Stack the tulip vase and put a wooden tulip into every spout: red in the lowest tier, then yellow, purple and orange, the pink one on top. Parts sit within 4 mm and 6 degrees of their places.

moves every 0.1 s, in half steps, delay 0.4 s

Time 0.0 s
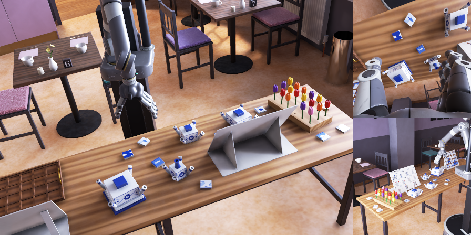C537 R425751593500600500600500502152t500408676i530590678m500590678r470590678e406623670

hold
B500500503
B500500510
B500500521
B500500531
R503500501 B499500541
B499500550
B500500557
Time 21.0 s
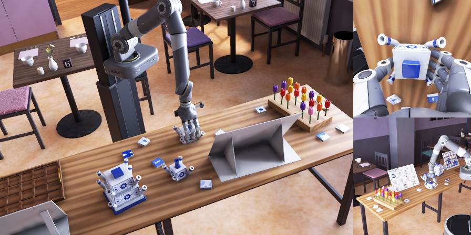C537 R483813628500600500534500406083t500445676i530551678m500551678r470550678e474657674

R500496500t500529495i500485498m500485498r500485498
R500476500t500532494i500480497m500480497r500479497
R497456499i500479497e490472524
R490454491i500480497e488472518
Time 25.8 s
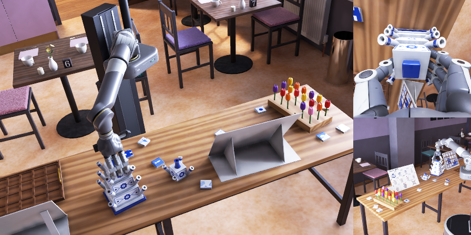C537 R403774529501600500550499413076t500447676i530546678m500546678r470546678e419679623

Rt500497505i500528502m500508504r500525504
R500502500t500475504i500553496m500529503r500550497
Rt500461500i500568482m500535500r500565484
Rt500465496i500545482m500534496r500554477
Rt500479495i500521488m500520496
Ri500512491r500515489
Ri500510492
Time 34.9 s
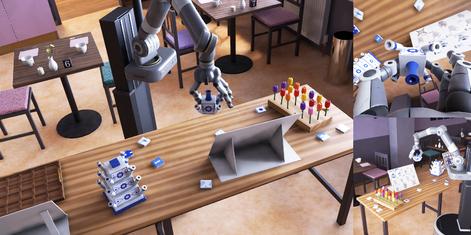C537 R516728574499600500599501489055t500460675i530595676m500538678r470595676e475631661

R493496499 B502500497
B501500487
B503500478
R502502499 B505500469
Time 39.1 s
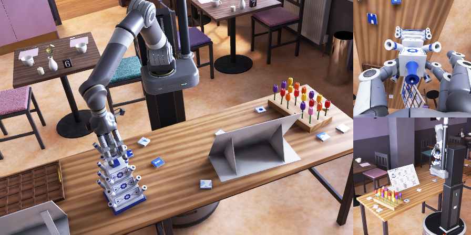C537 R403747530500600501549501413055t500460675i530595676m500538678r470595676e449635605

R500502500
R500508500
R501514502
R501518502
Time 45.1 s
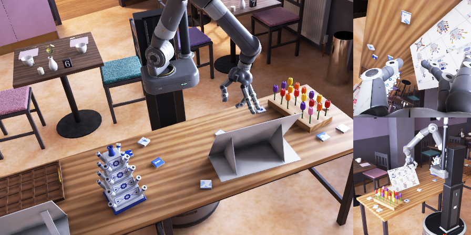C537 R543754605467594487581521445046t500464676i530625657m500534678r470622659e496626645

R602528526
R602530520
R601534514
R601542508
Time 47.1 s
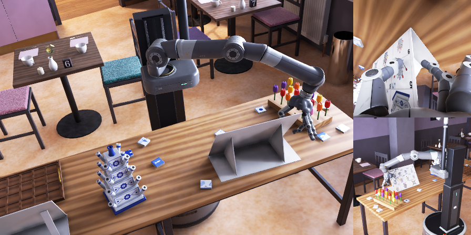C537 R611797600462591484583526452046t500464676i530625657m500534678r470622659e548701637

R499498498
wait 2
R499500498
hold
R498500501
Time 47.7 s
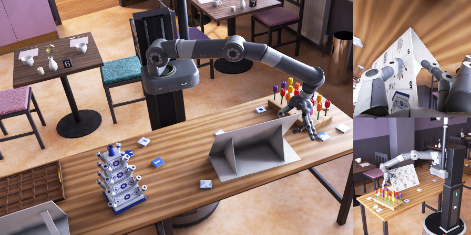C537 R611797600462591484584526452046t500464676i530625657m500534678r470622659e548701636

R489510505
R477522507
R470532511
R469538513502502499500
R472534512
R480528509500500500500
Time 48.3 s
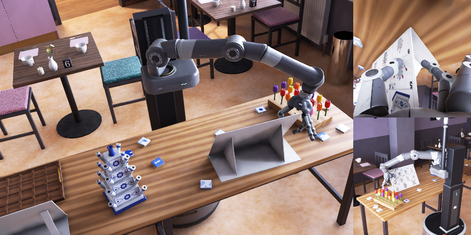C537 R610798600462591484584526452046t500464676i530625657m500534678r470622659e547699636

R486516513
R490508517
R491500521
R492500523
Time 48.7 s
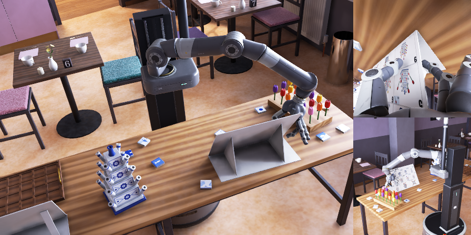C537 R603806602462591485583527451046t500464676i530625657m500534678r470622659e546695635

R491500525
R490500528
R489498531
R488498533
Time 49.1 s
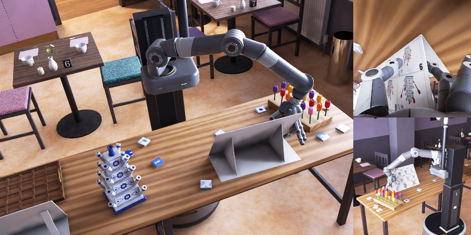C537 R601808606462591485583526451046t500464676i530625657m500534678r470622659e546692636

R490498532
R492498532r500502498
R493500525r500504497
R494500518m500499499r500503497
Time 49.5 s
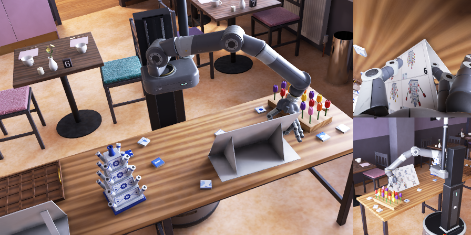C537 R599808611462591485583526451047t500464676i530625657m500534678r470622659e546688639

R496500510
Rr500501499
R500498500m500499500
hold
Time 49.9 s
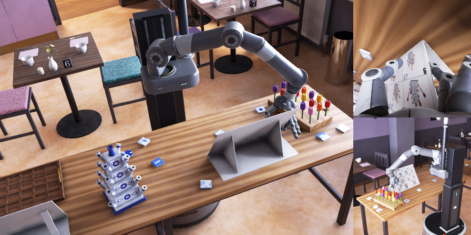C537 R597808618462591484583526452047t500464676i530625657m500535678r470622659e546685642

hold
R505500491
R511500480
R520492476
R527482478
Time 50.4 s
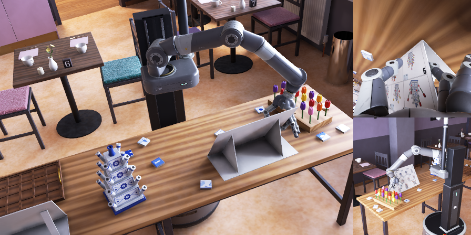C537 R597808620462591485583526451047t500464676i530625657m500534678r470625656e546684642

R530470483
R532462489
R542448491499498498500
R553436493500496494500
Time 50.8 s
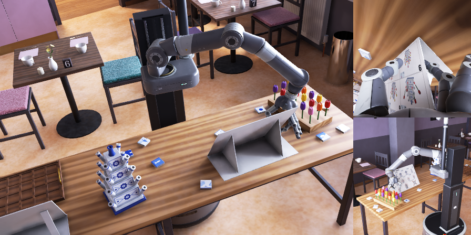C537 R599807616462591485583527452046t500464676i530625657m500534678r470625657e546687641

R562434509498492486500
R565438527495490478500
R566448548495488472500
R565460562494486470500
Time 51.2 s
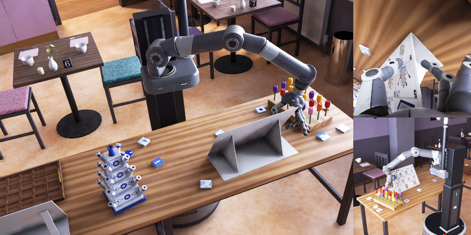C537 R607799613463591484584526452046t500464676i530625657m500534678r470625657e547690641

R563472571494484470500
R561480574495484472500
R563486573495486474500
R568492569495486478500
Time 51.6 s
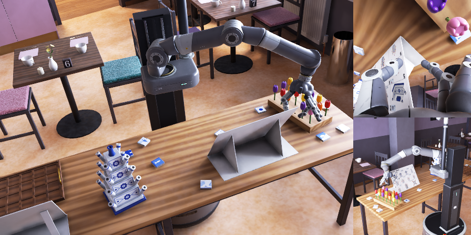C537 R622786618478596480590512457046t500464676i530625657m500534678r470625657e546683646

R569498560496488480500
R564502549497490482500
R543510530497492488500
R521520513
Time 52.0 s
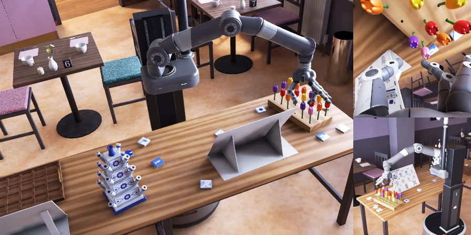C537 R636781634501597475594491468046t500464676i530625657m500534678r470625657e545676654

R505518502
R502506499
hold
hold
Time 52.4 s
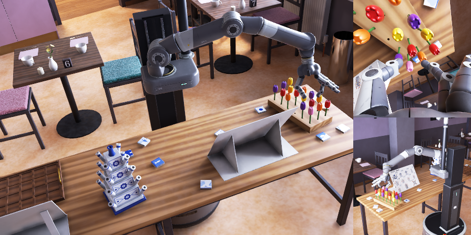C537 R650781645514595472595479476046t500464676i530625657m500534678r470625657e548681661

R504516500499500498500t500502500m500498500
R509532501t500505500m500495500
R506542500
R502542499t500505500m500495500
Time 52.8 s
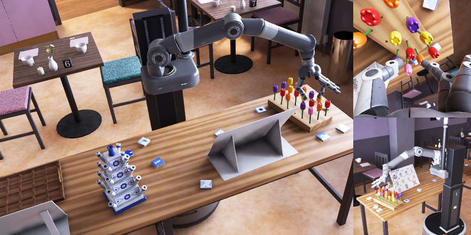C537 R651784645514595472595479476046t500464676i530625657m500534678r470625657e548683661

R498532501t500505500m500495500
R500518500t500505500m500495500
R500508500t500505500m500495500
Rt500505500m500495500
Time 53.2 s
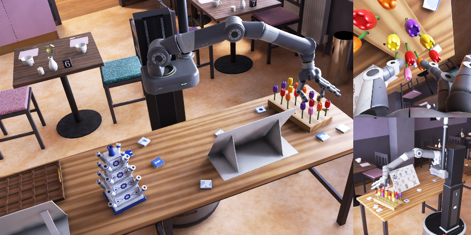C537 R652789645515595472595478476039t500468676i530625657m500530678r470625657e550688661

Rt500504500m500495500
Rt500501499m500498499
R500496500t500504498i500498502m500492497r500496504
R500490500t500508497i500493506m500487495r500493506
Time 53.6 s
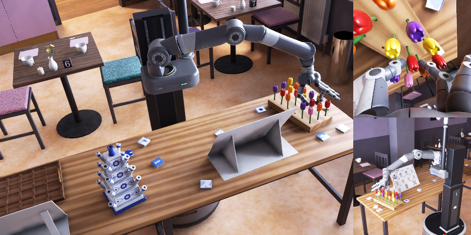C537 R652795645515595472595478476028t500473676i530625657m500524678r470625657e550691662

R500470500t500509497i500491508m500486495r500493506
R498448501t500509497i500491507r500492506
R498418501i500492506r500492506
R496398502i500492506r500492506
